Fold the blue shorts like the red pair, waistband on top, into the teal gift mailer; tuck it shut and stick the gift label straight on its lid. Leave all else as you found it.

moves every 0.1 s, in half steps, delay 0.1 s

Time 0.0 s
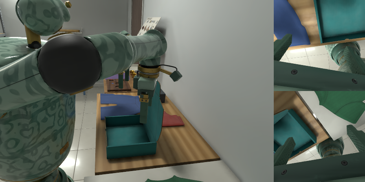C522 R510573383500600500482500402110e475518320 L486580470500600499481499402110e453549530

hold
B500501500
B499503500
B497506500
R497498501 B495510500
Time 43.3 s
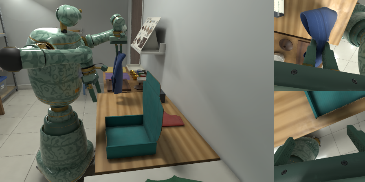C522 R452596465525597500502500400110e386539414 L471560554505600501402505480013e466525624

L498496499e499498502
Le500500500
hold
hold
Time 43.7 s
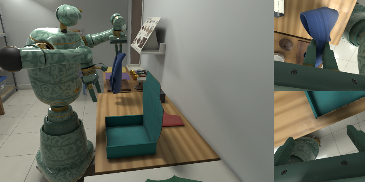C522 R452596465525597500502500400110e386539414 L470560554505600501402505480013e466524624

hold
hold
hold
hold
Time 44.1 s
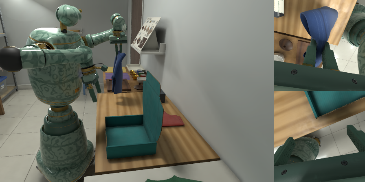C522 R452596465525597500502500400110e386539414 L470560554505600501402505480013e466524624

hold
hold
hold
hold
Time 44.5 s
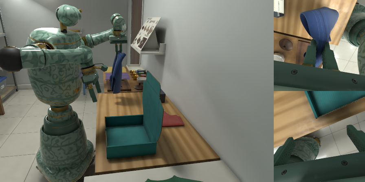C522 R452596465525597500502500400110e386539414 L470560554505600501402505480013e466524624

hold
hold
hold
hold
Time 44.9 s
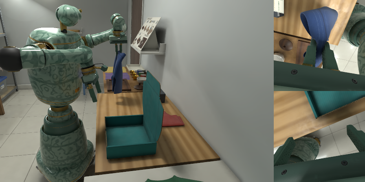C522 R452596465525597500502500400110e386539414 L470560554505600501402505480013e466524624

hold
hold
hold
hold
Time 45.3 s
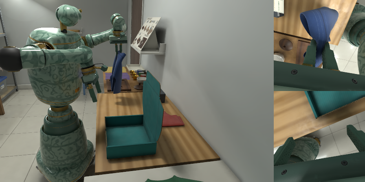C522 R452596465525597500502500400110e386539414 L470560554505600501402505480013e466524624

hold
hold
hold
hold
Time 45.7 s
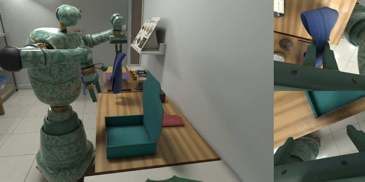C522 R452596465525597500502500400110e386539414 L470560554505600501402505480013e466524624

hold
hold
hold
hold
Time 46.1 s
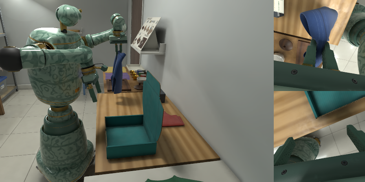C522 R452596465525597500502500400110e386539414 L470560554505600501402505480013e466524624

hold
hold
hold
hold
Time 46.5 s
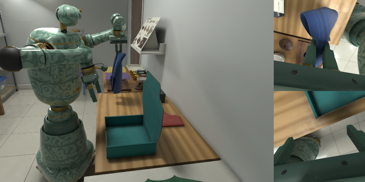C522 R452596465525597500502500400110e386539414 L470560554505600501402505480013e466524624

hold
hold
hold
hold
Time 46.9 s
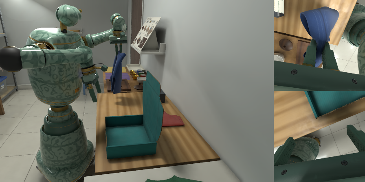C522 R452596465525597500502500400110e386539414 L470560554505600501402505480013e466524624

hold
hold
hold
hold
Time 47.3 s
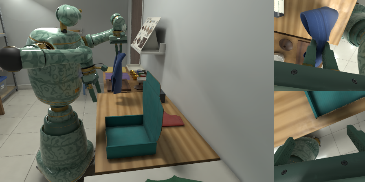C522 R452596465525597500502500400110e386539414 L470560554505600501402505480013e466524624

hold
hold
hold
hold
hold
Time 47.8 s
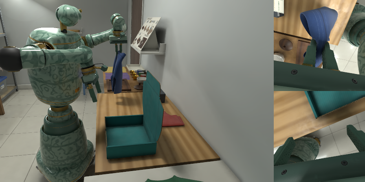C522 R452596465525597500502500400110e386539414 L470560554505600501402505480013e466524624

hold
hold
hold
hold
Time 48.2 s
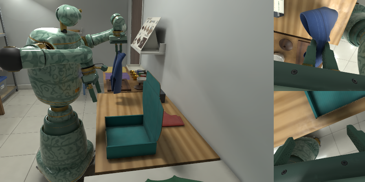C522 R452596465525597500502500400110e386539414 L470560554505600501402505480013e466524624

hold
hold
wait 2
B500497501
B500492503
